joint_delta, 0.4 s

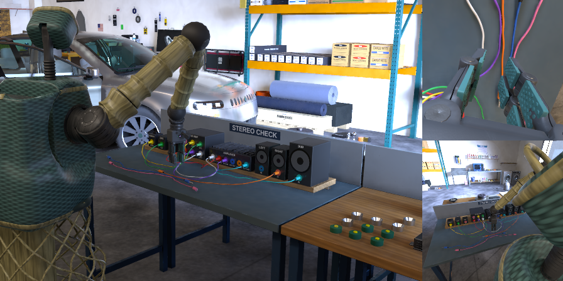R joints 137 24 24 120 -58 -40 -11, 633 -176 83, 0 0 -100, -90 43 0, 30. Torso joints 669. Camera -1292 -1556 711, 83 51 -22, 53 -85 1

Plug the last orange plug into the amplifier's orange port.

R452449545498462518477500
